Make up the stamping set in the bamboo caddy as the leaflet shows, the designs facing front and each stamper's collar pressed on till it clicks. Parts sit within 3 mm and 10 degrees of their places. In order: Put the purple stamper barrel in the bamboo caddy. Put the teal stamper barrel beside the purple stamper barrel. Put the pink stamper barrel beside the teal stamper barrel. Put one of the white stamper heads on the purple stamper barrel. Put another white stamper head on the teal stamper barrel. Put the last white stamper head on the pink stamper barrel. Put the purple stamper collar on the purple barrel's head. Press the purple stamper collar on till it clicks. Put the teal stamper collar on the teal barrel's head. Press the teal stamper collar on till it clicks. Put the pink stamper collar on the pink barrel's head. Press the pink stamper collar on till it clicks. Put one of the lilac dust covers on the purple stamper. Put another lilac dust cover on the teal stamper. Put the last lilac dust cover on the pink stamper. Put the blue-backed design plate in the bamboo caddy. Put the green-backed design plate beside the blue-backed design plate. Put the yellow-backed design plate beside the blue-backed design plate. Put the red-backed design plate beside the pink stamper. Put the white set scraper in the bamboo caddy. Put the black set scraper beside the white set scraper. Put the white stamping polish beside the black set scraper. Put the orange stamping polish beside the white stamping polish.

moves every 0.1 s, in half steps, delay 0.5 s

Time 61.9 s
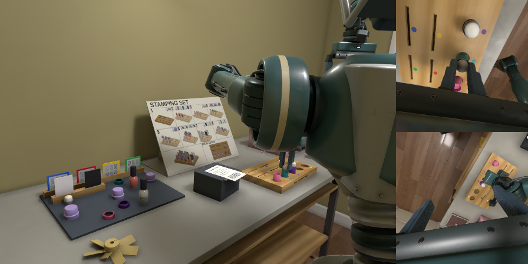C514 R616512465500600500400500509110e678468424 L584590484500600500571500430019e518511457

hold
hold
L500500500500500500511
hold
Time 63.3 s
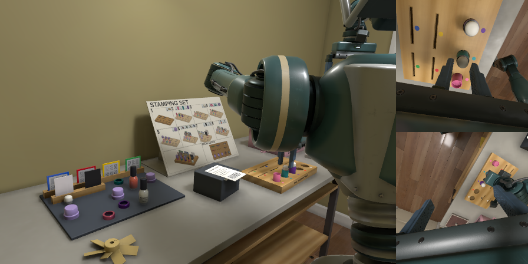C514 R616512465500600500400500509110e678468424 L582584484500600500571500430030e515508456

L378486460499474499500e394494429
L376488460500470500500e399496417
L376492460499468501500e405506409
L377498462499466501500e416516402
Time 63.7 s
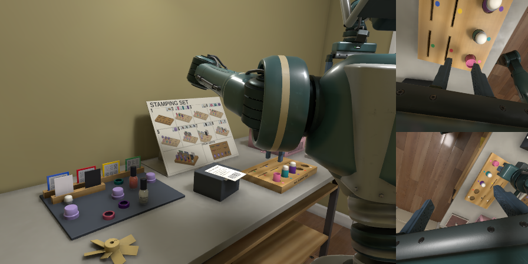C514 R616512465500600500400500509110e678468424 L565579478500600501576500435036e498504449

L377500462499462501500
L374502459499460501500
L374502459499460501500
L373502461499458501500
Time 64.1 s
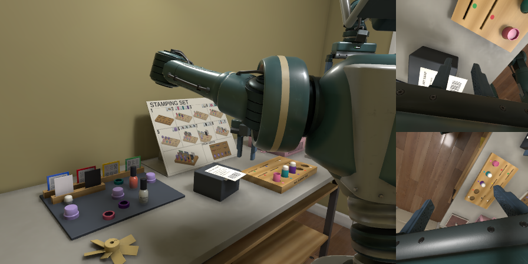C514 R616512465500600500400500509110e678468424 L537576469500600500589500453036e475504430

L373506461499458501500
L373514461499458501500
L373518461499458501500
L376520460499458501500
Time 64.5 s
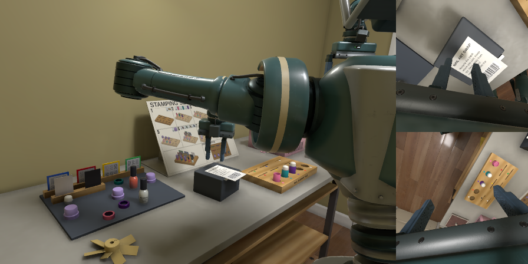C514 R616512465500600500400500509110e677468424 L511576460500600500598500481036e460512405

L374522459499460501500e507532428
L376522460500462500500
L377522462501464501500
L376522460500466503500
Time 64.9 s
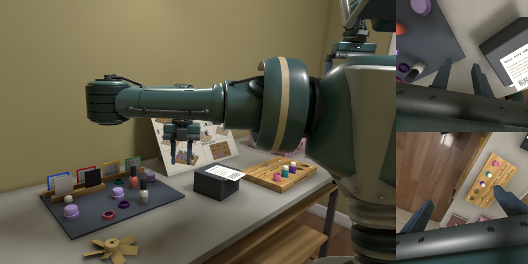C514 R616512465500600500400500509110e677468424 L483578451501600500599499513036e456522381

L376520460499470501500e505510480
L380520462499472501500e504512490
L381520463499476501500e500504503
L386518464500482500500e498494511
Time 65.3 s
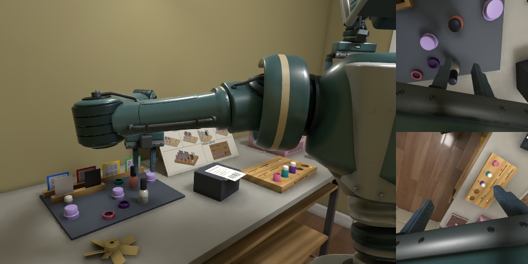C514 R616512465500600500400500509110e678468424 L456583442501600500591499542036e458527367

L400518470501488501500e495494520
L424518479e496494519
L453512489e495498520
L480506495e499498507
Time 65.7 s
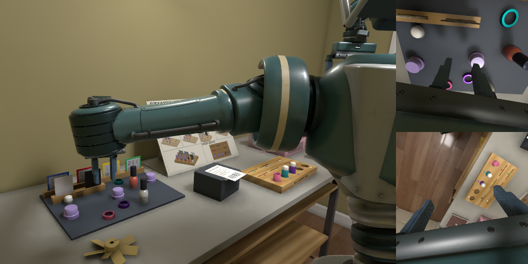C514 R616512465500600500400500509110e678468424 L429588433501600500580500560036e459529365

L496500502e500498500
L500500503499500501500
hold
L500500500
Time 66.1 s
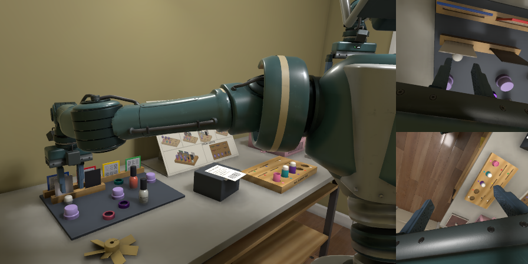C514 R616512465500600500400500509110e678468424 L412592428501600500576499565036e458528368

hold
hold
L501500499
hold
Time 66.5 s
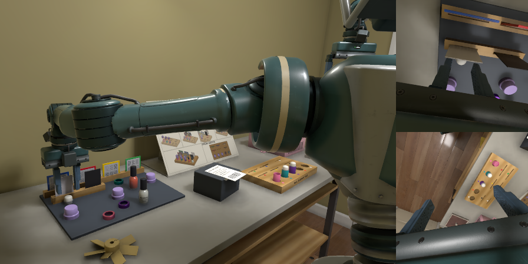C514 R616512465500600500400500509110e678468424 L412592428500600500576500564036e457527369

hold
hold
L497514500
L497528500
L497530500
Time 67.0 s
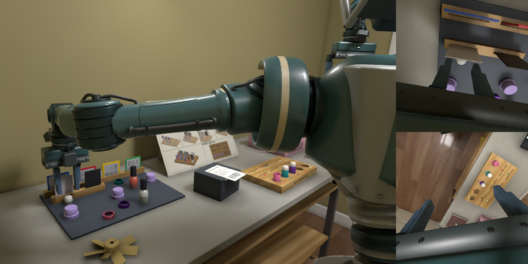C514 R616512465500600500400500509110e678468424 L412592428500600500576500565036e458527369

L500526500
L500518500
L500508500500500500481
hold
hold
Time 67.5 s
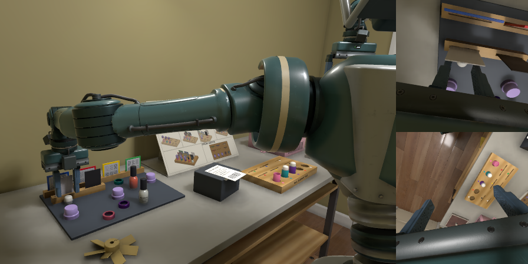C514 R616512465500600500400500509110e678468424 L412595428500600500576500565036e457527369

hold
L500496500
L500476500
L504456501500500500497
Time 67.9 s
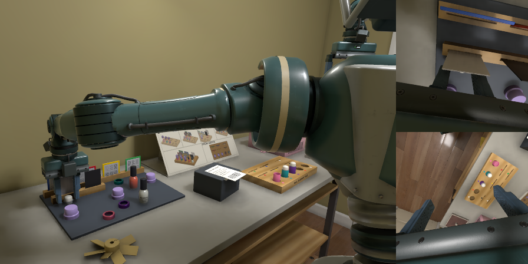C514 R616512465500600500400500509110e678468424 L411599427500600500576500565027e457527370

L517452505e504504484
L533458509
L560468518500504500500
L589478525500510500500
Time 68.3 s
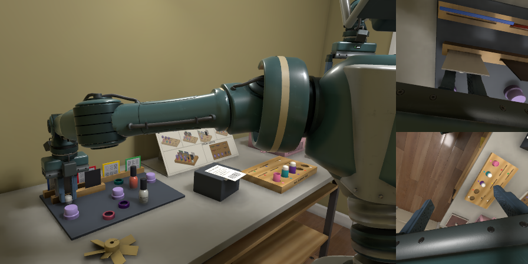C514 R616512465500600500400500509110e678468424 L411598428500600500576500565020e457527370

L609480530500518500500e506508479
L620480533500526500500e504508490
L621480534500530497500e500500500
L623480535500534497500e496496513
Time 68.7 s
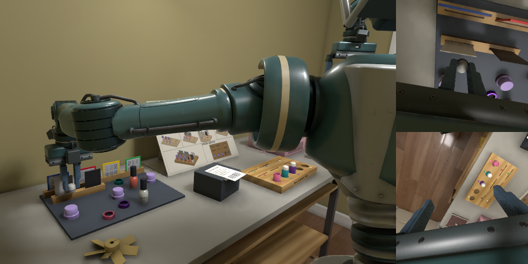C514 R616512465500600500400500509110e678468424 L417588429500600500577500564020e458527366

L626480538500538500500e492490526
L623480535499538499500e490484537
L624480534500540497500e490482551
L626480535500542497500e491476565
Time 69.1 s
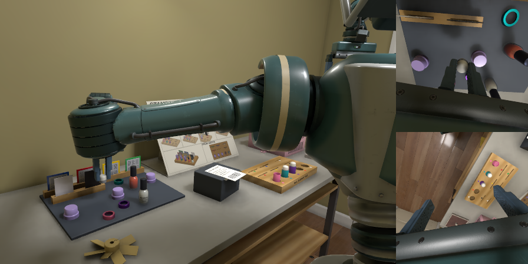C514 R616512465500600500400500509110e678468424 L441583436499600500586501551020e459528363

L627480537499544499500e491468580
L624480537500544500500e498464591
L624482534501544499500
L624484537500544497500
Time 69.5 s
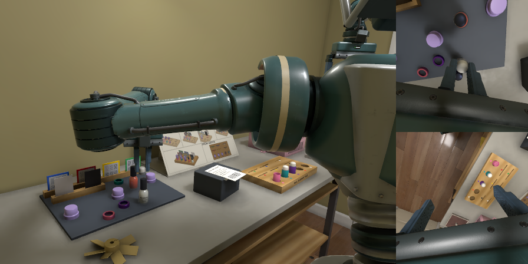C514 R616512465500600500400500509110e678468424 L465579443499600500596501529020e458526368

L626492538499544499500
L624498537500542500500e544452623
L626498535501542499500e559454621
L626500535500540497500e571462615
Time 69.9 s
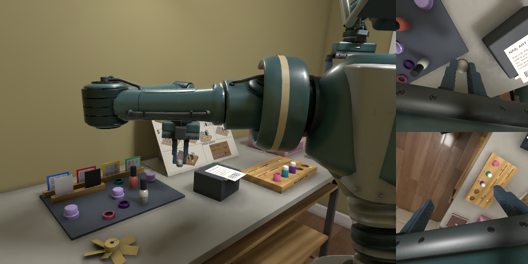C514 R616512465500600500400500509110e678468424 L496574451499600500600501492020e456517391

L626504535500534497500e584470609
L629506538501532499500
L626516535501528499500
L619526534501524499500
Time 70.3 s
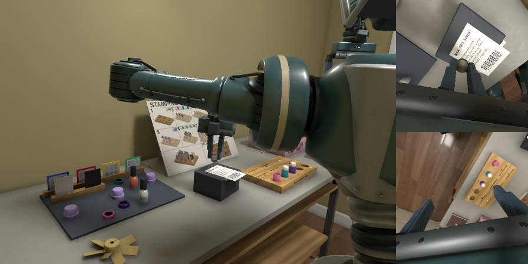C514 R616512465500600500400500509110e678468424 L523573459499600500592501460020e466507418

L603530530501516499500
L581530524501508499500
L552536518
L526538510e530512515
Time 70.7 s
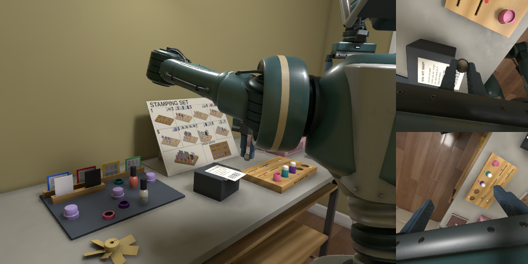C514 R616512465500600500400500509110e678468424 L551574467499600500578500437020e486502441

L509524505e512504505
L501506501
hold
hold
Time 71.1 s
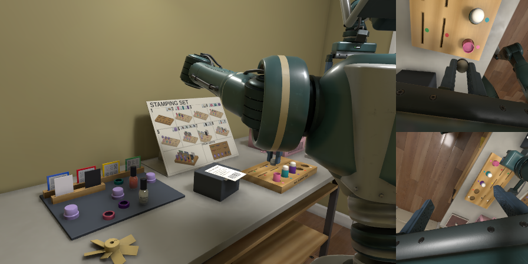C514 R616512465500600500400500509110e678468424 L572581472499600500571500429020e503506452

hold
hold
L499500501
hold
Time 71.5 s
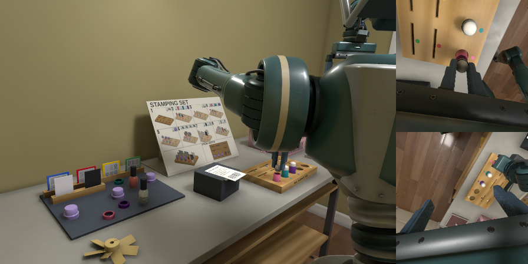C514 R616512465500600500400500509110e678468424 L574585473500600500571500430020e505507452

hold
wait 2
L500504500
L500508500
L500510500
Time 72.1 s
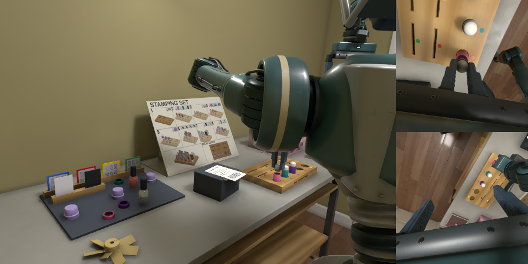C514 R616512465500600500400500509110e678468424 L573585473500600501571500430020e505507452

L501510501
L501512501
L500512500
L500510500
L500510500
L500512500
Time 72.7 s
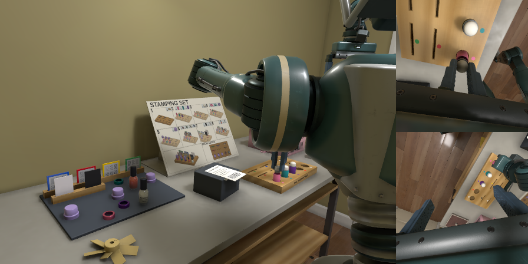C514 R616512465500600500400500509110e678468424 L573587473500600500571500430020e505508453

L500508500
L500500500
hold
hold
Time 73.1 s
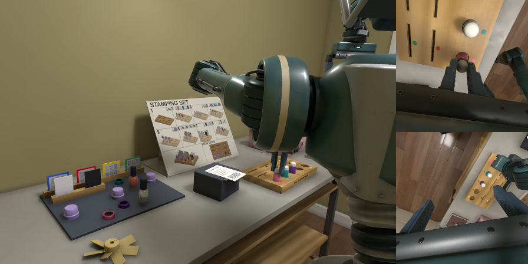C514 R616512465500600500400500509110e678468424 L573589474500600501571500430020e505509453

hold
hold
hold
L499500499500500500511
hold
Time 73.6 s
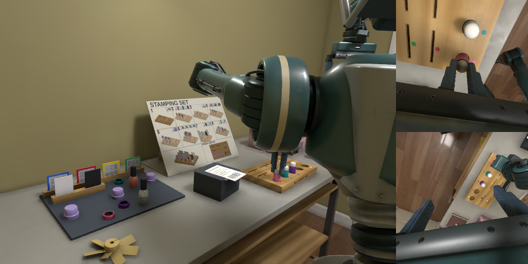C514 R616512465500600500400500509110e678468424 L574590474500600501571500430019e505509453

hold
hold
L500492500
L497470500
L487456496
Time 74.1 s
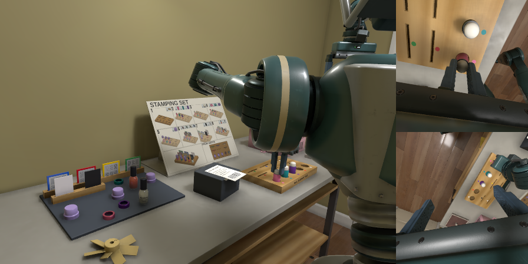C514 R616512465500600500400500509110e678468424 L573590473500600501571500430027e505509453

L470458488
L446466479497498500516
L415472468497496500500
L392478460500494500500
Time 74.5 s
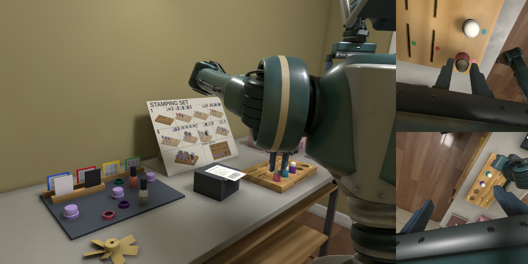C514 R616512465500600500400500509110e678468424 L573588473500600501571500430030e505508452

L382484456500492500500e395496416
L378490455499490501500
L377496453499488501500
L374500453499488501500
